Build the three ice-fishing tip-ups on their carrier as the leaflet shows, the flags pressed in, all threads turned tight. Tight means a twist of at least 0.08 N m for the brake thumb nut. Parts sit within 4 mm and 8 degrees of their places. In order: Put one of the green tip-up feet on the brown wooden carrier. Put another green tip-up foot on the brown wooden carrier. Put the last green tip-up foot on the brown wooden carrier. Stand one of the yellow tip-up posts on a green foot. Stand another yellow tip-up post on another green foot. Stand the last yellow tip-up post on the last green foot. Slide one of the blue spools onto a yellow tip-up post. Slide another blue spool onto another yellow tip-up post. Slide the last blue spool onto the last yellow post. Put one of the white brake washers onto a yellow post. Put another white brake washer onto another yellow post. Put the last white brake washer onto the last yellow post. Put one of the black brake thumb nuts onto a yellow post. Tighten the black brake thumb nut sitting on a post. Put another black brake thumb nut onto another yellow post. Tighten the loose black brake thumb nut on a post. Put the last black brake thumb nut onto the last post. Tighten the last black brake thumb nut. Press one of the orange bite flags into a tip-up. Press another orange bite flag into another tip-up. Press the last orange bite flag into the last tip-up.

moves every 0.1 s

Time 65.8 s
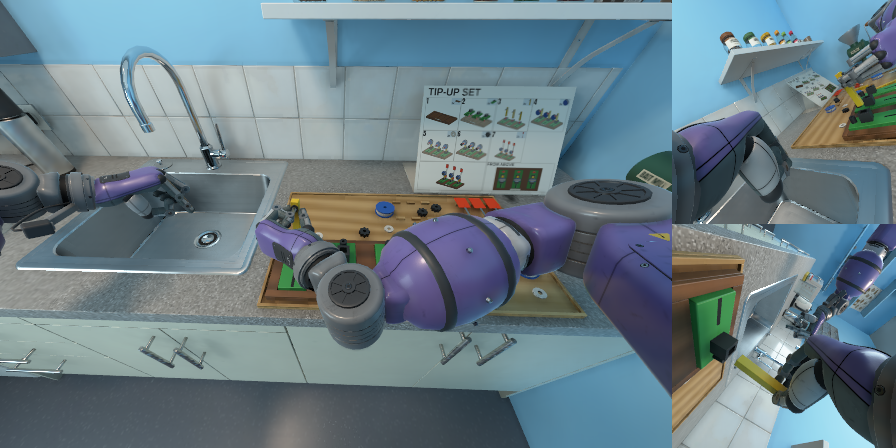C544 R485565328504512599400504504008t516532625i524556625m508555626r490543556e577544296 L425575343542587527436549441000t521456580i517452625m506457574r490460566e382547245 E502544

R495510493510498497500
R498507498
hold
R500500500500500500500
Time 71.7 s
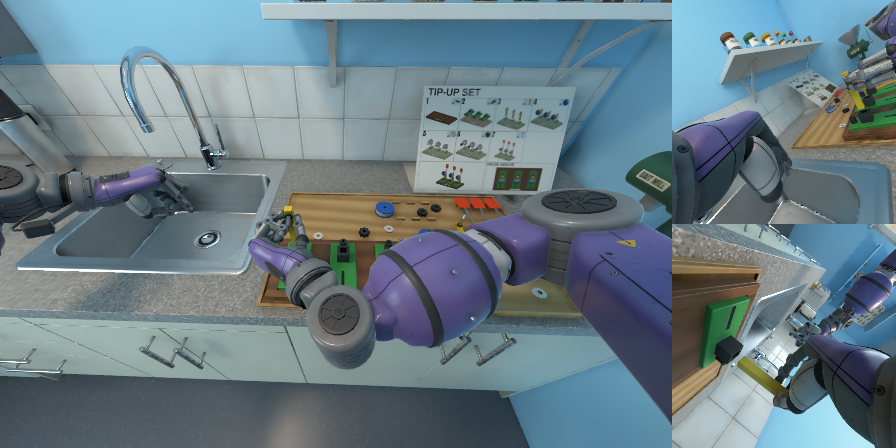C544 R483567325503501600401513503008t513531625i523556625m501553624r490543556e575547297 L425575343542587527436549441000t521456580i517452625m506457574r490460566e382547245 E502544

hold
hold
hold
R499500500499502500500
R499501500498504501500
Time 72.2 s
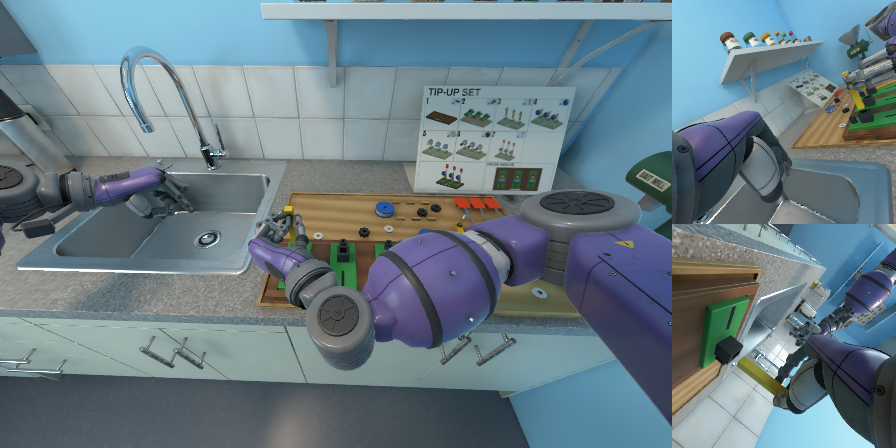C544 R483567325504501600401513504008t513531625i523556625m501553624r490543556e574547297 L425575343542587527436549441000t521456580i517452625m506457574r490460566e382547245 E502544

R499502501498504501500t500524492i498491497
R499503501499503501500
R499504500499502500500
R500505500
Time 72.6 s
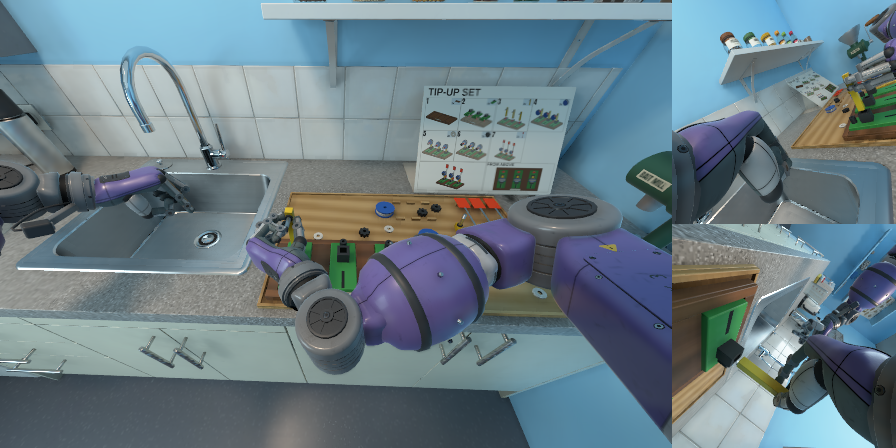C544 R483569325509503600401512509008t513531625i523556625m501553624r490543556e571549297 L425575343542587527436549441000t521456580i517452625m506457574r490460566e382547245 E502544

R500506500
R500506500
R500506500
R500506500
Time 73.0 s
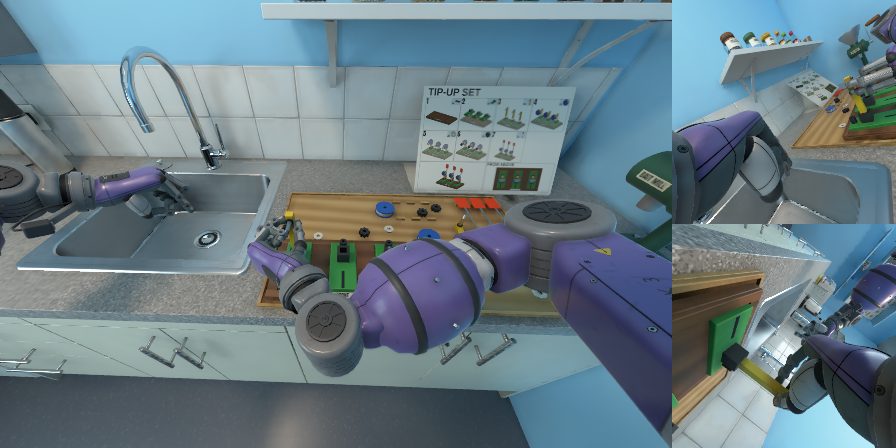C544 R483571325509504600401512509008t513531625i523556625m501553624r490543556e571551296 L425575343542587527436549441000t521456580i517452625m506457574r490460566e382547245 E502544

R500506500t499525491m504488493e499501500
R500505500e499500500
R500505500m502488494e499502500
R500506500m500491495e500503499
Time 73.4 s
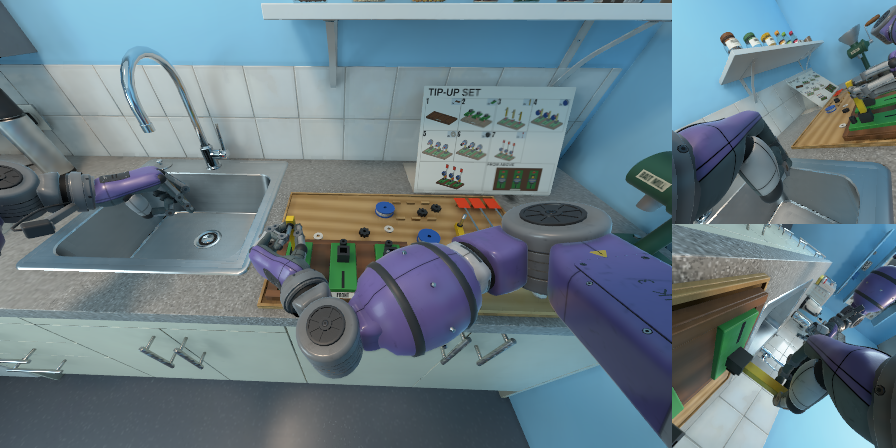C544 R483574325509504600401512509009t514531625i523556625m506554624r490543556e571551296 L425575343542587527436549441000t521456580i517452625m506457574r490460566e382547245 E502544

R500506500e500503499
R500505500m500489494e500502499
R501506500m499490495
R501505500
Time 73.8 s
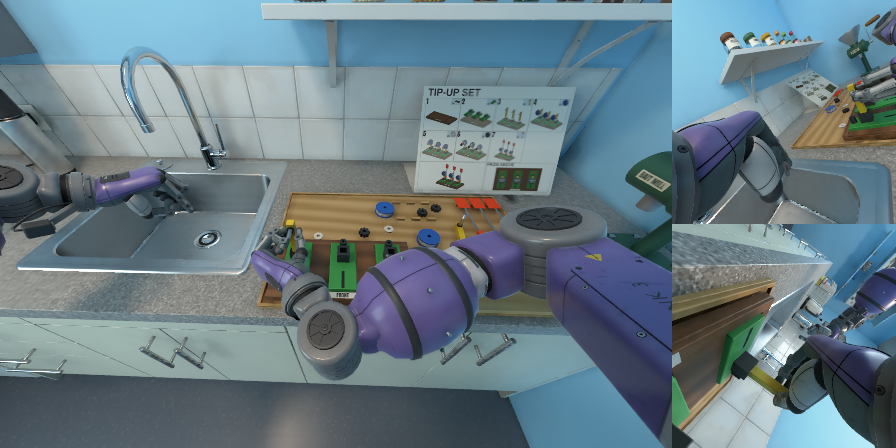C544 R483576325509504600401512509009t513531625i523556625m506554625r490543556e571553296 L425575343542587527436549441000t521456580i517452625m506457574r490460566e382547245 E502544

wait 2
Rt499518494i499493497m499493497
Rt500506498i500498499m499497499
Rt500499500i500501500m500501500
Rt500499500i500501500m500501500
